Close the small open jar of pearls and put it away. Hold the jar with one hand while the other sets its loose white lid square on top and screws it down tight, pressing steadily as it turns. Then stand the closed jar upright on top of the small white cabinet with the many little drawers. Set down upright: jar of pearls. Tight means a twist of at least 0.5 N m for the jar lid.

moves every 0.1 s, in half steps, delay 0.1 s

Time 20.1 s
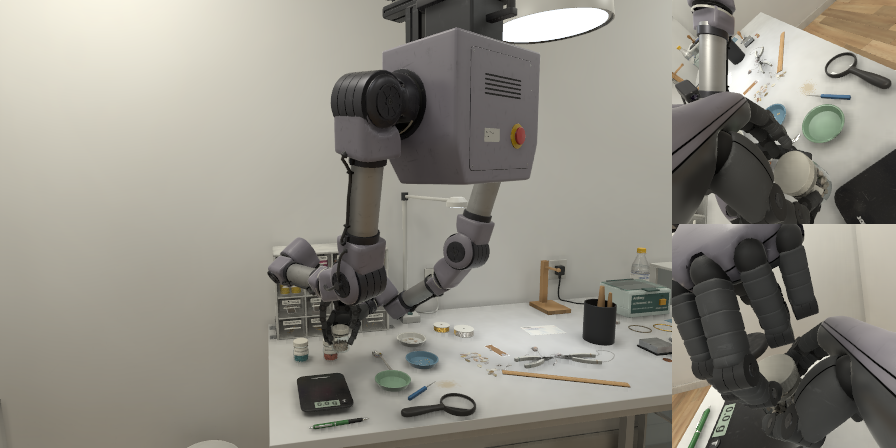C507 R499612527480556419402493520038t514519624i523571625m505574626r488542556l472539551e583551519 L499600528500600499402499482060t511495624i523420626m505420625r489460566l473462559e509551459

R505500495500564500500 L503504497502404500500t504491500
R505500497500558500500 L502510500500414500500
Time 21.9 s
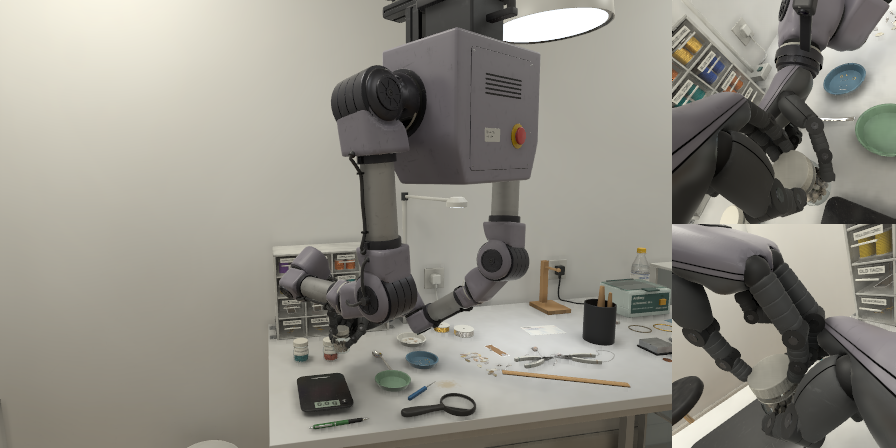C507 R500613527443555439425494565038t514519624i523571625m505574625r488542556l472539551e596552493 L500603527501600500444501417037t515480624i523428626m505428625r489460560l473463555e520553439

Lr500499498l500499498
hold
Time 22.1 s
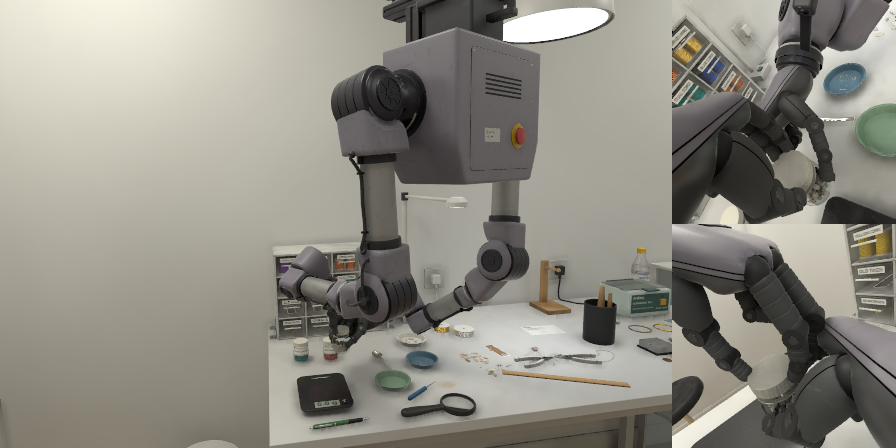C507 R500613527443555439425494565038t514519624i523571625m505574625r488542556l472539551e596552493 L500603527501600500444501417037t515480624i523428626m505428625r488459558l473463554e520553439

L500506502r500499498l500499498
L500510502500502502500
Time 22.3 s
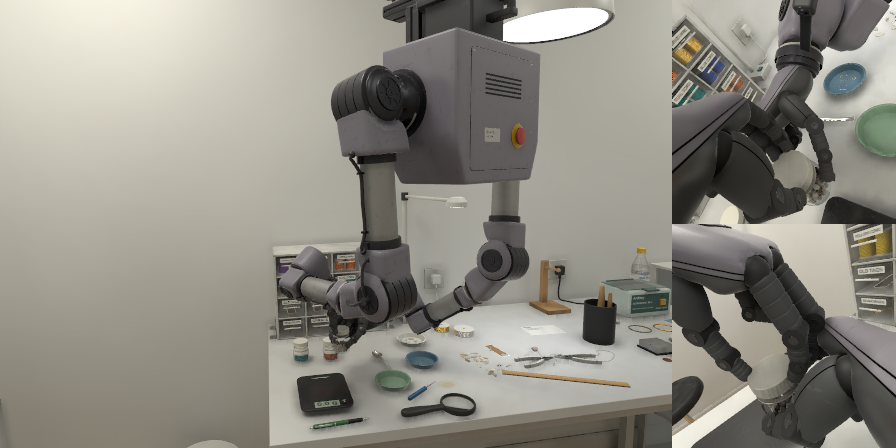C507 R500613527443555439425494566038t514519624i523571625m505574626r488542556l472539551e596552493 L500603527501600500444501417037t515480624i523428626m505428625r488458557l473462553e520553439

R500498502502490500500 L500510502500518502500
R498496502502478500500 L500510502498536502500r500499499l500499499
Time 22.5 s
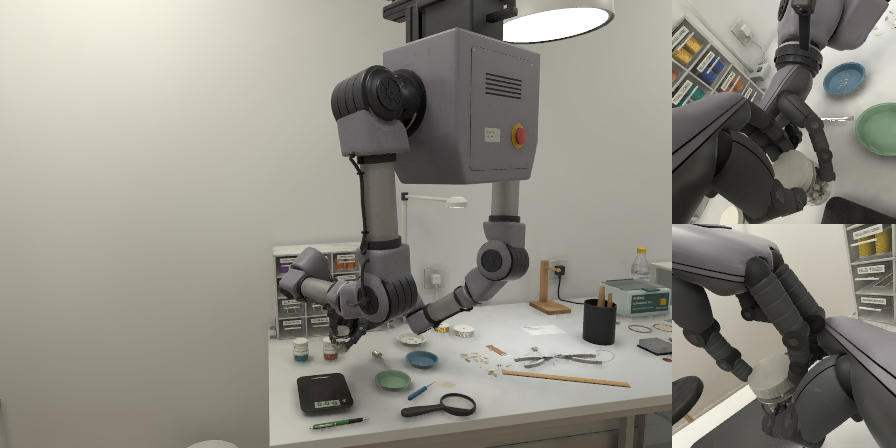C507 R500613527443555439424494565038t514519624i523571625m505574626r488542556l472539551e596552493 L500603527500600501442501418037t515480624i523428626m505428625r488458556l473461552e520553439

R495494505504466501500 L497508503498550500500
R495494505502460500500 L498506502498560500500
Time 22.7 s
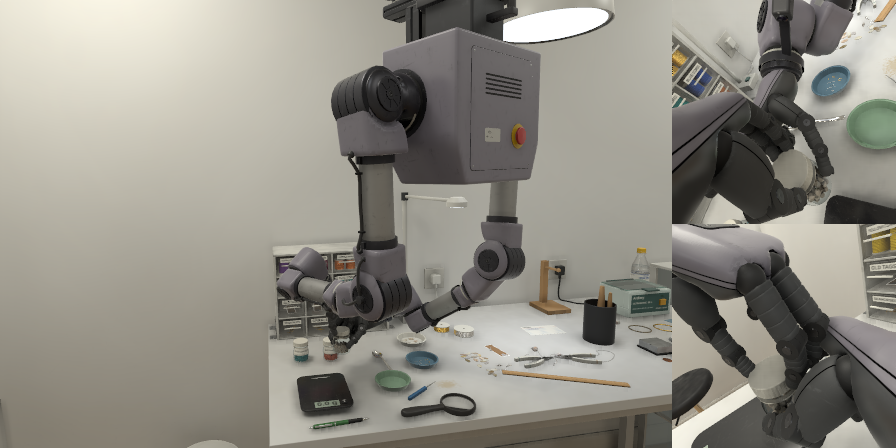C507 R500613527449555434418493557038t514519624i523571625m505574626r488542556l472539551e595553496 L500604527500600500431500428037t515480624i523428626m505429625r488457556l472461551e518554442

R495496503502456500500t505536488i498481495m500480493r500501500l500501500 L500506500500568500500
R497496503500454500500 L500506500500574500500
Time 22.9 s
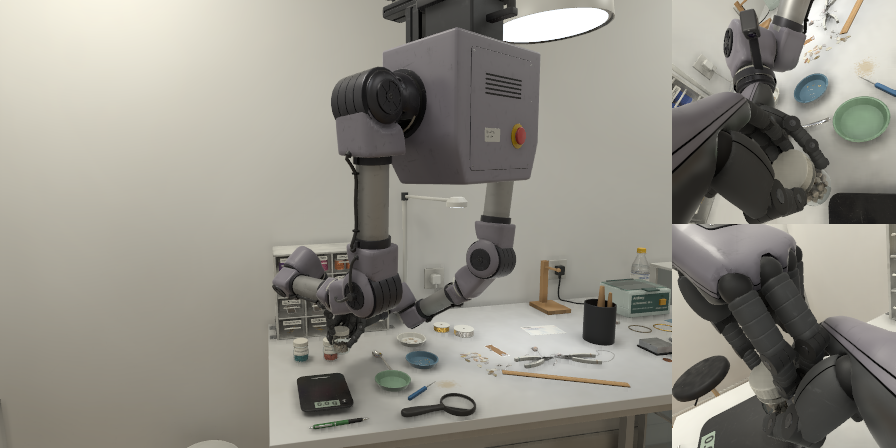C507 R500613526460556427410493544038t513519624i523571625m505574626r488542556l472539551e592553503 L500604527500600500416500446037t515480624i523428626m505429625r488457555l472460551e515553446

R497496505500456500500 L500506502498572500500
R495496503500456500500 L500506500498568500500
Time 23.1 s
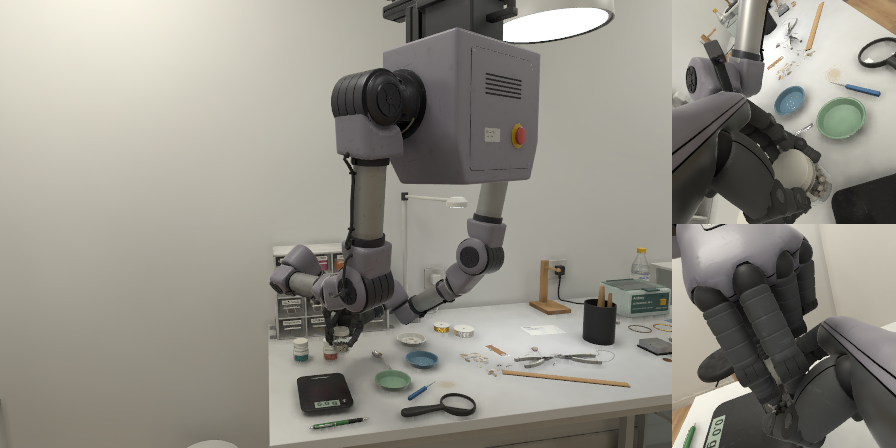C507 R500613527473555421404493529038t514519624i523571625m505574626r488543556l472540551e588553511 L500604527500600501405500469037t515480624i523428626m505428625r488457555l472460551e512553452

R495496503502462500500 L500506500498560500500
R497496503502468500500 L498506500498550500500
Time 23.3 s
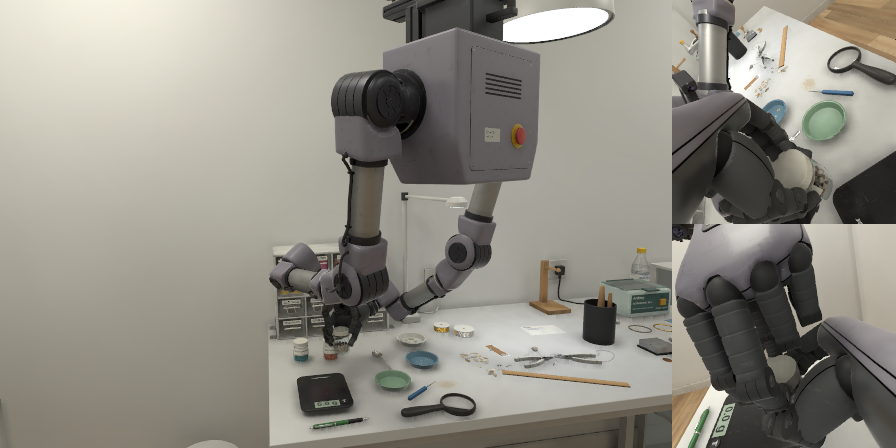C507 R500613527485556418401493513038t514519624i523571625m505574626r488543556l472540551e583551518 L500604527500600501400500492037t515480624i523428626m505428625r488457555l472460551e510552458

R500496500500480500500 L500506498498532498500
L500504500500514498500t500468490i498521494l500499500
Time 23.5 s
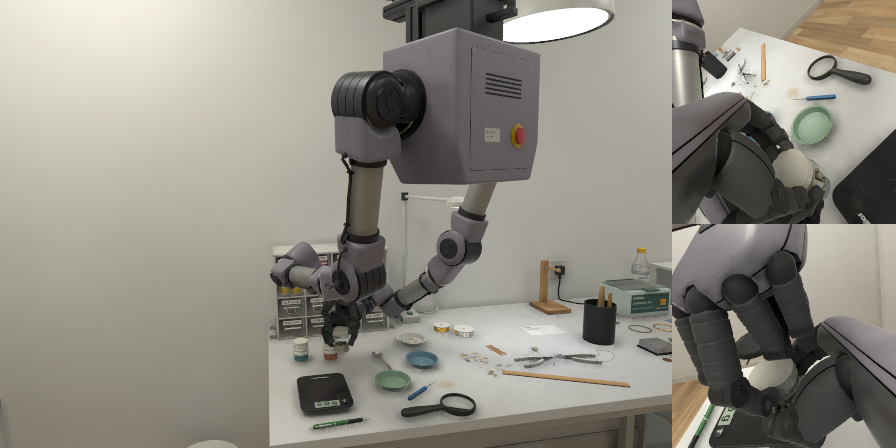C507 R500613527494556417400493503038t514519624i523571625m505574626r488543556l472540551e579550524 L500604527499600500400499508037t517479624i523427626m505428625r488457555l472460551e509551462

hold
hold
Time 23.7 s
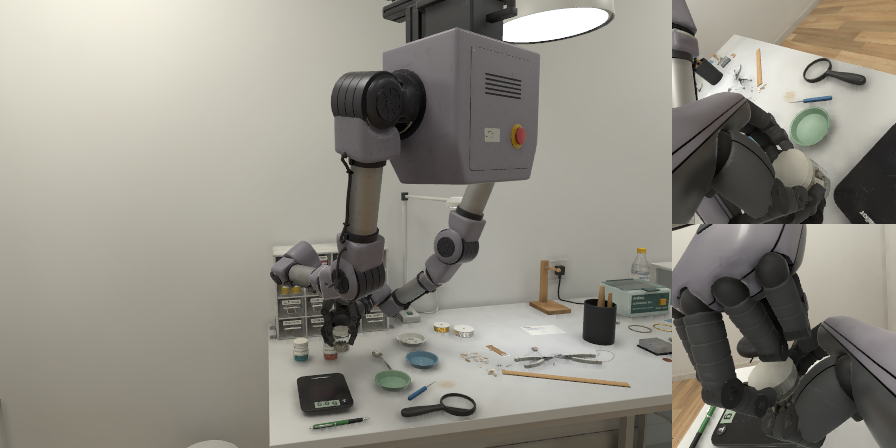C507 R500613527495556417400494502038t514519624i523571625m505574626r488543556l472540551e578549525 L500604527500600500401500510037t517479624i523427626m505428625r488457555l472460551e509550463

L498502502t499474493i499517496m500512496
L498496500t499490498i500507499m500505499
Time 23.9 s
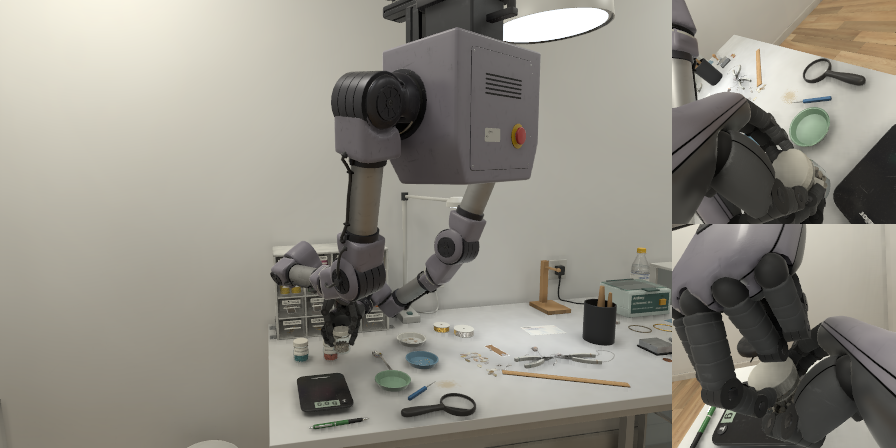C507 R500613527495556417400494502038t514519624i523571625m505574626r488543556l472540551e578549525 L500604527500600500401500510037t517479624i523427626m505428625r488457555l472460551e509550463

Lt500501500i500499500m500500501
L500500500m500499500
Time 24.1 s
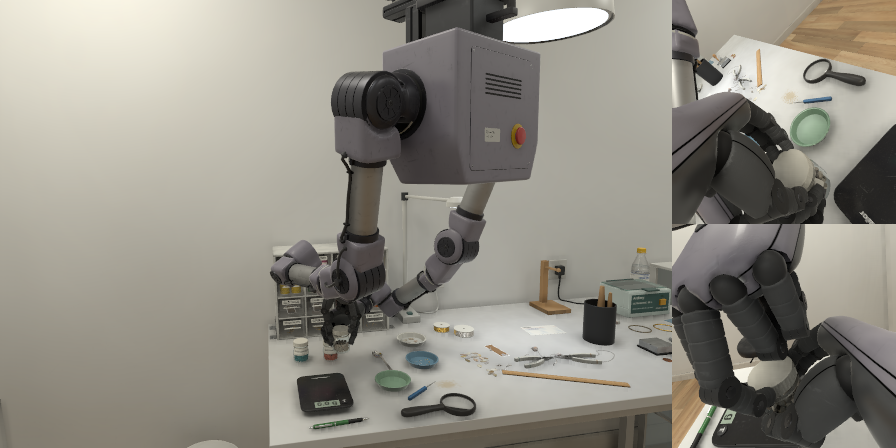C507 R500612527495555417400493502038t514519624i523571625m505574626r488543556l472540551e578549525 L500603527500600501401500510038t517480624i523427626m505427625r488457555l472460551e509550463

Lt500501500
Li500500499m500500499
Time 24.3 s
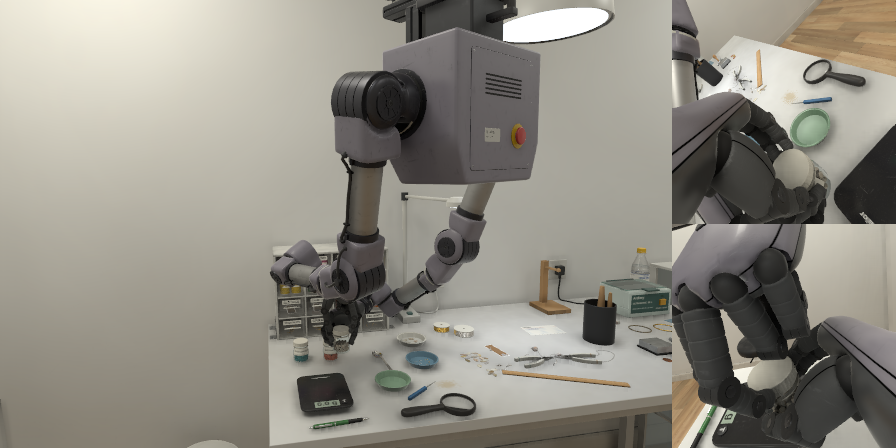C507 R500612527495556417400493502038t514519624i523571625m505574626r488543556l472540551e578549525 L500603527500600500401500511040t518480624i523425626m505426625r488457555l472460551e509550463

Lt499503500i500498500m500498500
Lt499508500i501494500m500494500r500501503l500501502
Lt497509501m500492500r500501505l500501504
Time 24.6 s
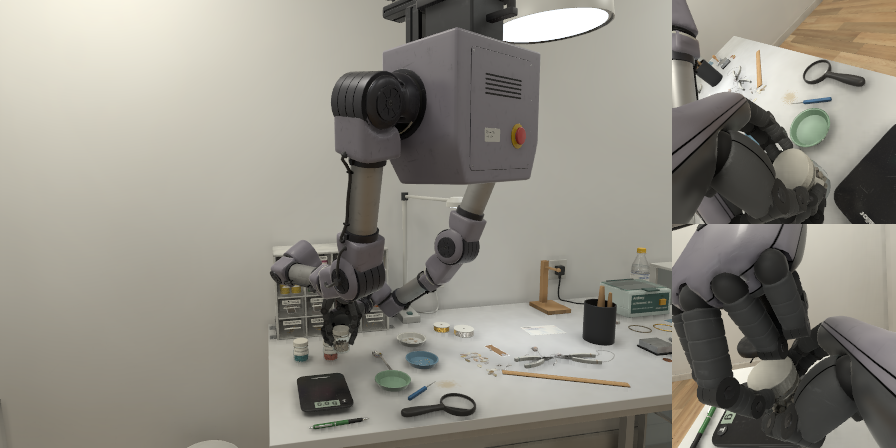C507 R500612527495556417400493502038t514519624i523571625m505574626r488543556l472540551e578549525 L500603527500600500401500511041t518480624i523424626m505425625r488457555l472460551e509550463

Lt497510501i500497500m500495500r500501505l500501504
Lt496510501i500500499m500500501r500501505l500501505
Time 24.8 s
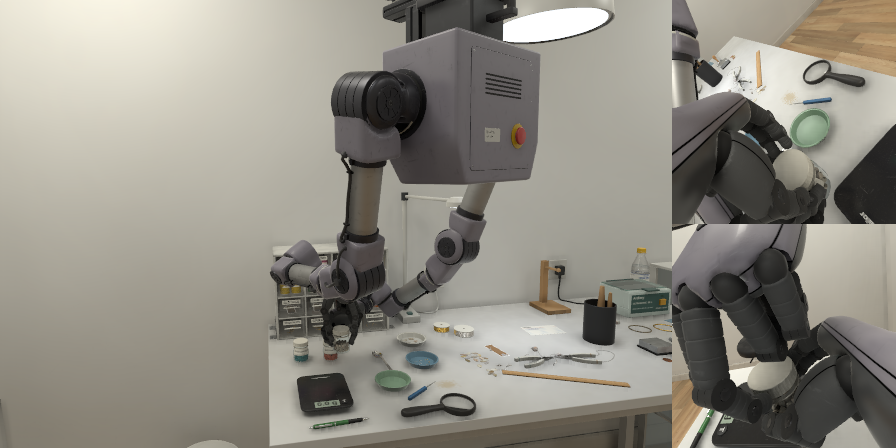C507 R500612527494556417400493502038t514519624i523571625m505574626r488543556l472540551e578549525 L500603527500600500401500511047t518482623i524420626m505420625r488458558l472460553e509550463

L498500502500498500500m500502500r500501505l500501504
R502500498500506502500 L498494502500488500500t496510501i500501500r500501504l500501504
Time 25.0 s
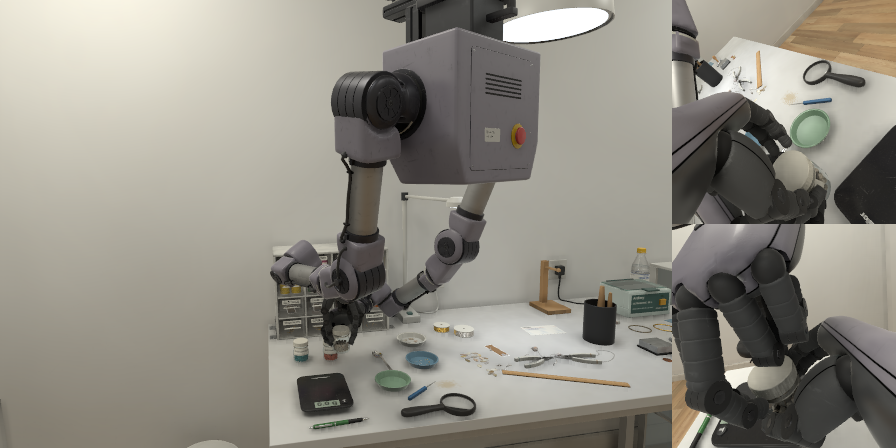C507 R500612527494556417400493502038t514519624i523571625m505574626r488543556l472540551e578549525 L500603527500600500401500511049t517483624i524419626m505419625r488458561l473461556e509550463

R502500498500518502500 L495488503500474502500t495511500r500501503l500501502
R507502495500534500500 L496488501500448502500t496510500
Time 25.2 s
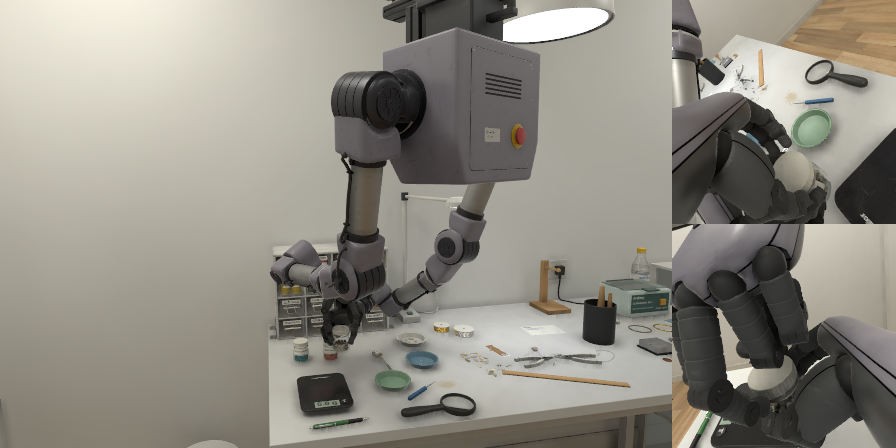C507 R499612527493556417400493504038t514519624i523571625m505574626r488543556l472540551e578549525 L500602527500600500400500507049t516484624i524420625m505420625r489459564l473462558e509550462

R507500497500550500500 L498490498500424500500t499500500
R507500495500560500500 L499498494500410498500t502495500
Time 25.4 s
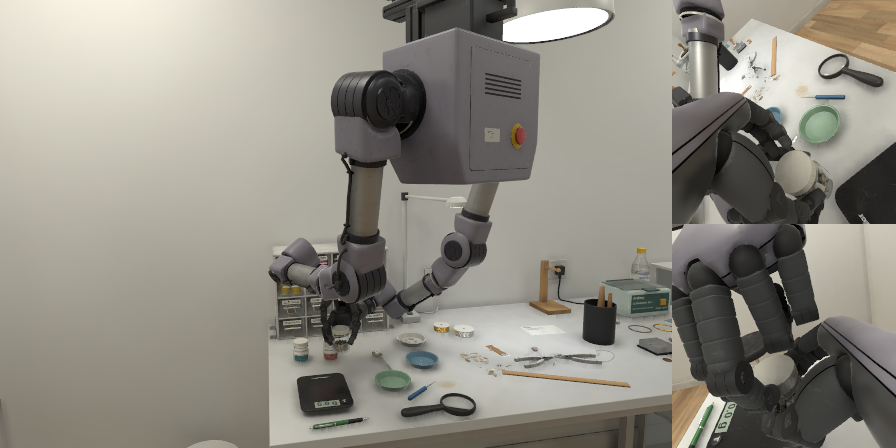C507 R500612527484556419401493515038t514519624i523571625m505574626r488543556l472540551e583551519 L499601528499600500401499490057t512493624i523420626m505420625r489460566l473462559e509551459

R505500495500562500500 L501504496502404500500t503494500
R505500495500556500500 L502508500502414500500
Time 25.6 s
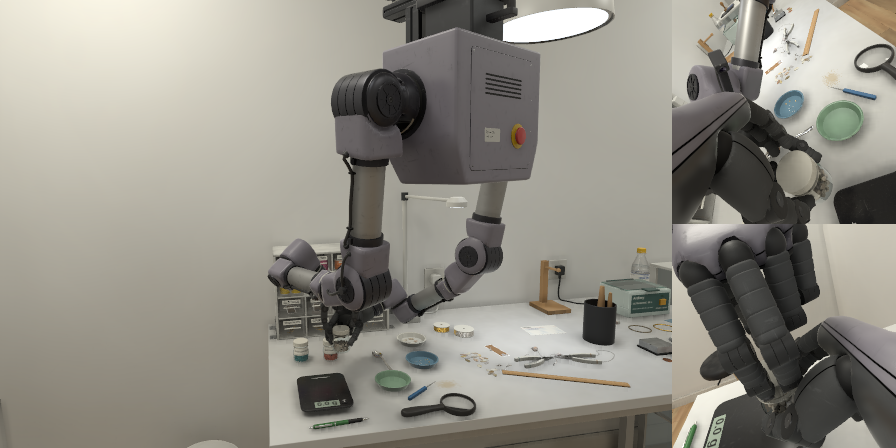C507 R500612527467556424407493536038t514519624i523571625m505574626r488543556l472540551e590553509 L499601527500600499409500458055t513491625i523420626m505420625r489460566l473462559e511553451

R505500497500546500500 L503512503502430500500t501499500i500502500m500501500
R500500498500530500500 L502512502502456500500t500497500i500505500m500505500
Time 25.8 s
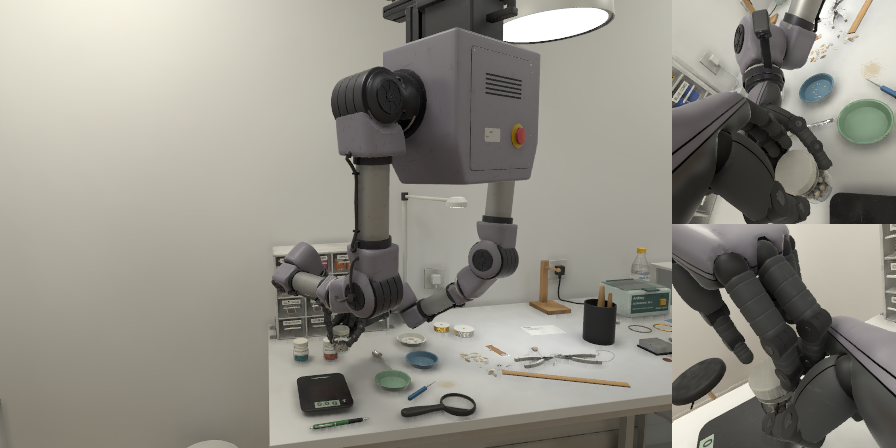C507 R500612527452556432416493554038t514519624i523571625m505574626r488543556l472540551e594553499 L499601527500600499427500431052t515488624i523420626m505420625r489460566l473462559e516554444

R498500498502514502500 L499508504502478500500t500495500
Li499505500m500504501
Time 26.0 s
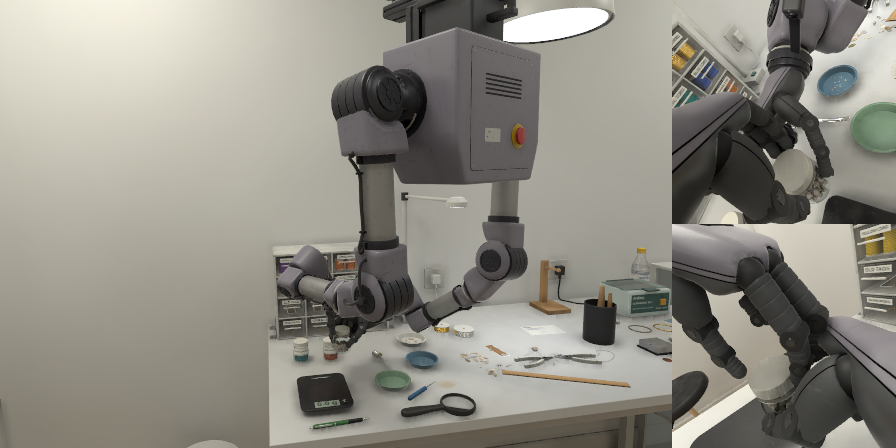C507 R500613527445555438423494563038t514519624i523571625m505574626r488543556l472540551e596552494 L500603527501600500441500420049t515487624i523422626m505424625r489460566l473462559e519554440

R500498498502504500500 Lt500495500i499506500m500498501
Lt500496500i499506500m500498500
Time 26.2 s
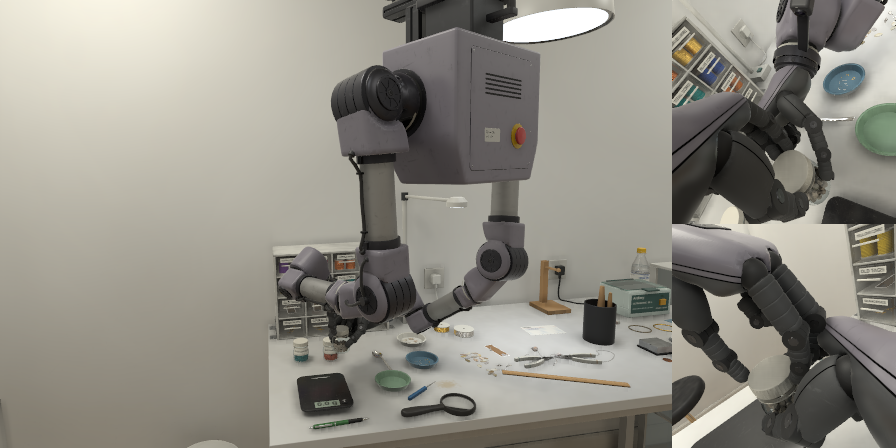C507 R500613527443555439424493565038t514519624i523571625m505574626r488543556l472540551e595552494 L500603527501600501443501418043t515483624i523425626m505426625r489460566l473462559e520554439

Lt500499500i500501500m500502500
Lt501487498i499507498m500508498r500500499l500500499
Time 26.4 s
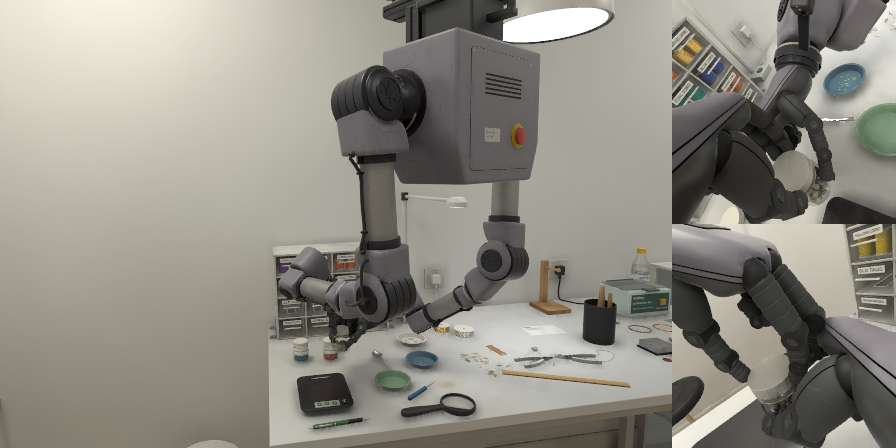C507 R500612527443555439425494565038t514519624i523571625m505574626r488543556l472540551e596552493 L500603527501600501443501418041t515482625i523427626m505426625r489460566l473462559e520554439

Lt502474494i499513497m500513496r500500497l500500497
Lt503466489i499518495m500516494
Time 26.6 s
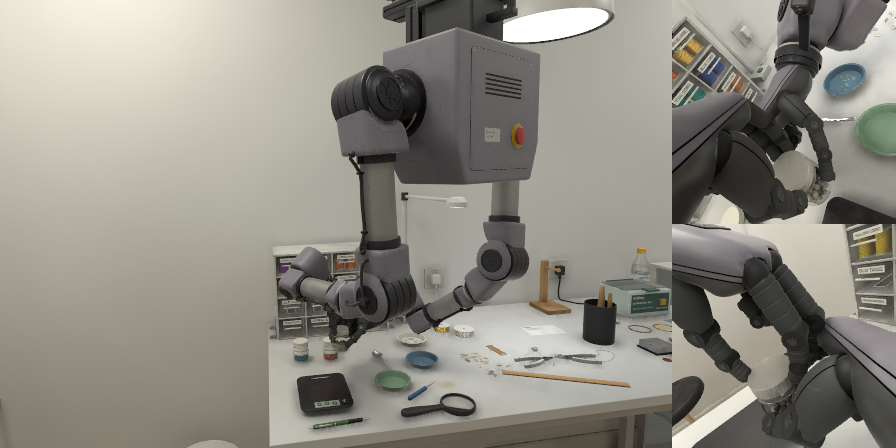C507 R500612527443555439425494565038t514519624i523571625m505574626r488543556l472540551e596552493 L500603527501600501443501418039t515482624i523428625m505428625r489460565l473462559e520554439

Lm500516494r500500497l500500498
Lt504466489i498519495m500518494r500500497l500500498
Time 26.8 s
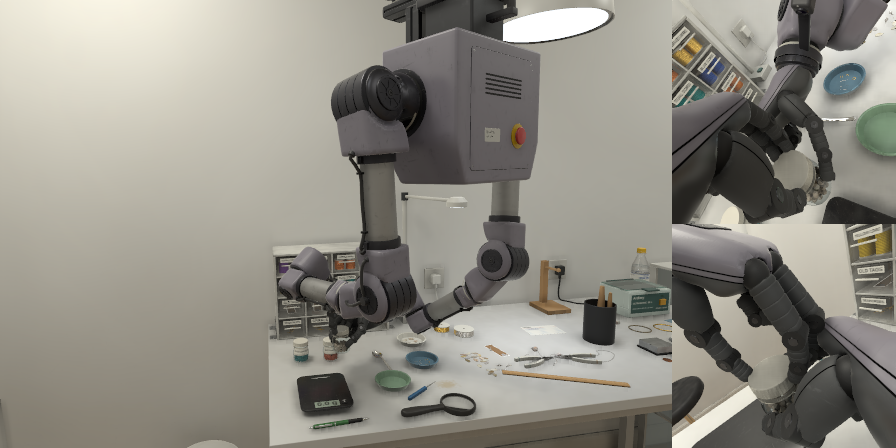C507 R500612527443555439425494566038t514519624i523571625m505574626r488543556l472540551e596552493 L500603527501600501443501418037t515480624i523428625m505428625r489460563l473462557e520554439

Ll500500498
Lr500500497l500500498
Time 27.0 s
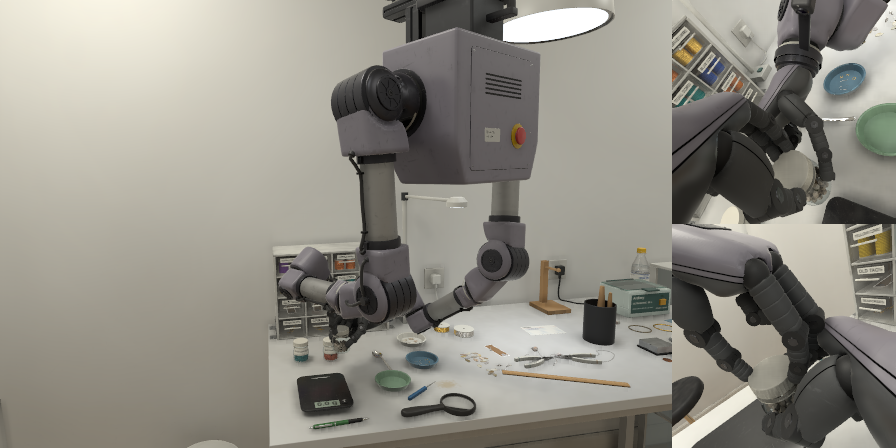C507 R500612527443555439425494566038t514519624i523571625m505574626r488543556l472540551e596552493 L500603527501600501443501418037t515480624i523428625m505428625r489460561l473462555e520554439

hold
Lr500499497l500499498
L500508502
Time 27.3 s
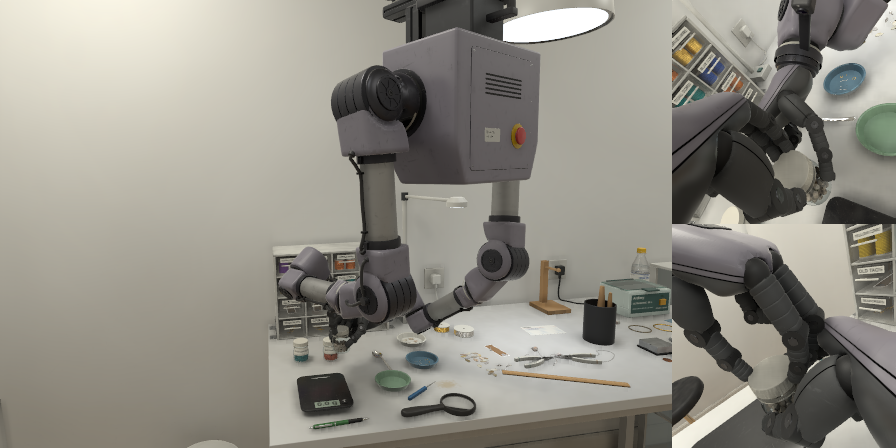C507 R500612527443555439425494566038t514519624i523571625m505574626r488543556l472540551e596552493 L500603527501600501443501418037t515480624i523428625m505428625r489460559l473462554e520554439

R500498500504498501500 L500512502498502502500
R498498500504486501500 L500512502498520502500m500517494r500499498l500499498
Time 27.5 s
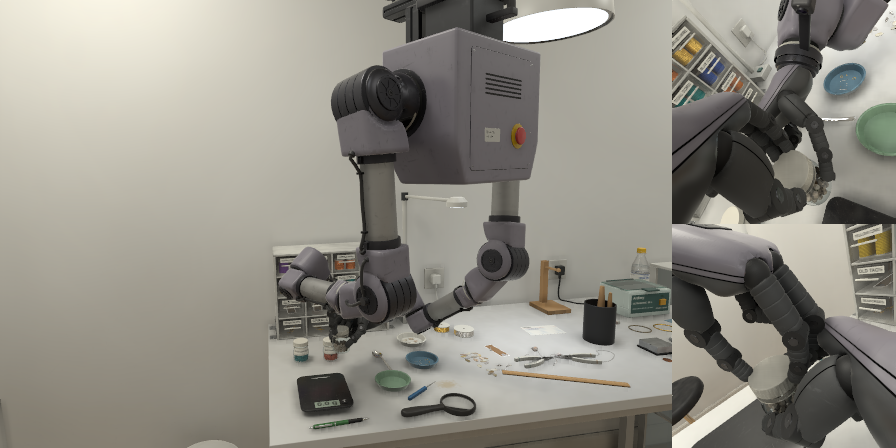C507 R500613527443555439425494566038t514519624i523571625m505574626r488543556l472540551e596552493 L500603527501600501443501418037t515480624i523428625m505429625r488459558l473462553e520554439

R496496501502472500500 L500510502498542502500
R493494505502462500500 L497508503498560502500
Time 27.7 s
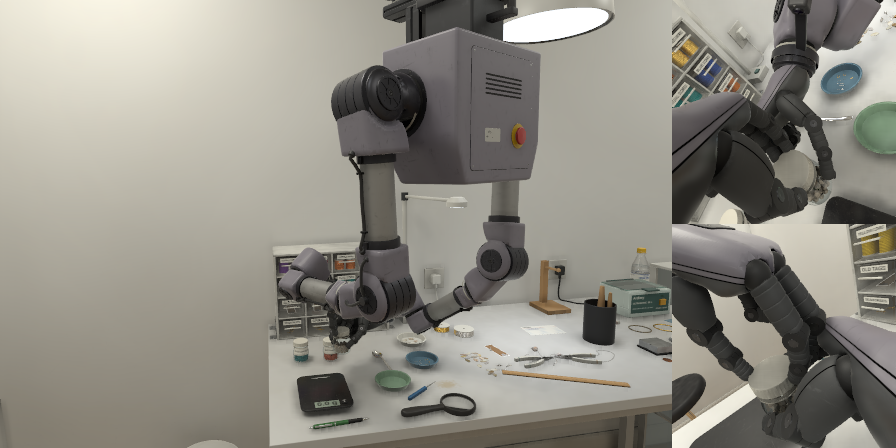C507 R500613527445555437422494562038t514519624i523571625m505574626r488543556l472540551e595553495 L500604527500600501439501421037t517481624i523428625m505429625r488459557l473461552e519554441

R495494505502458500500 L500506502500568500500
R497494505502458500500 L500506500500566500500
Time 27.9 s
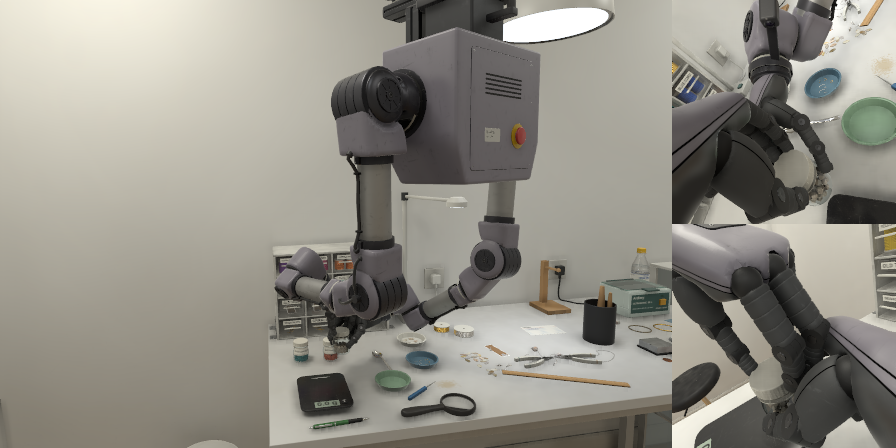C507 R500613527454555431414493551038t513519624i523571625m505574626r488543556l472540551e593553501 L500604528500600500424500435037t517481624i523428625m505429625r488458556l472461551e515554445

R497496503502464500500 L500508500498556500500
R500496502500478500500 L500508500498534500500t500466489r500499500l500499500
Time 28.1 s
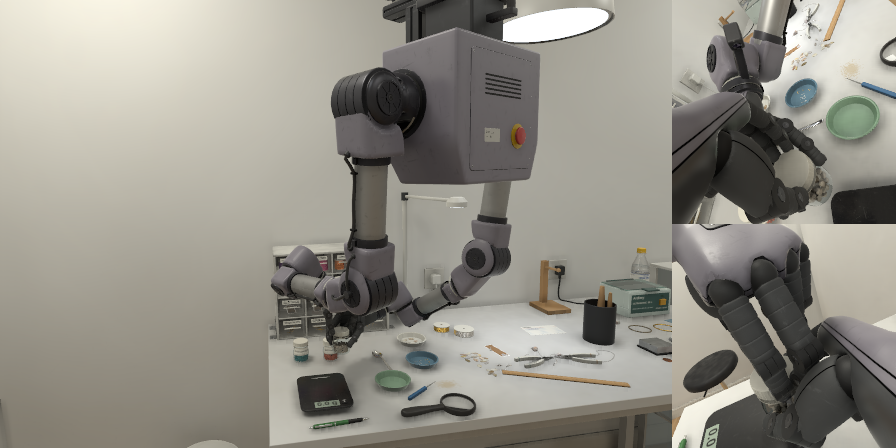C507 R500613527465556425408493538038t513519624i523571625m505574626r488543556l472540551e590553508 L500604528500600501411500455037t517480624i523428625m505429625r488458556l472461551e512553450

R500494502
hold
